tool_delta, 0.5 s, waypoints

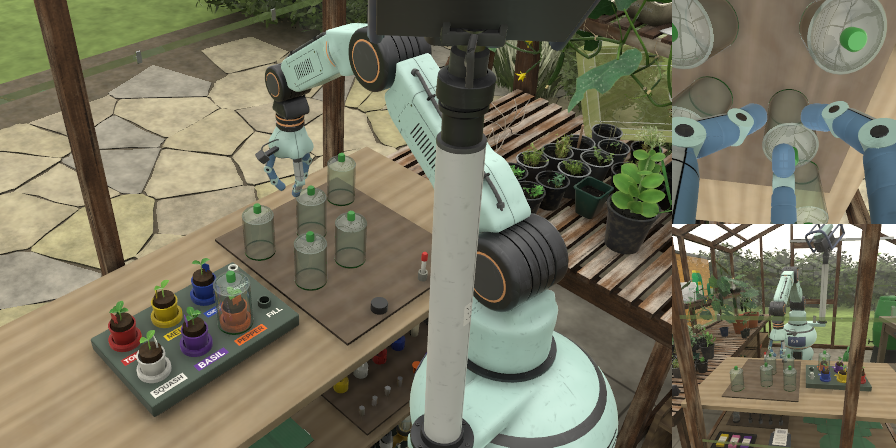R -89 888 1310, 0 100 -1, -38 1 92, 29, tips 0 -23 147, 20 11 147, -19 11 147. Base. Camera 1076, 1 60 80, 100 -1 0

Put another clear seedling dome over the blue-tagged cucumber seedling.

R441543511499500504501t500500500i500500500m500500500
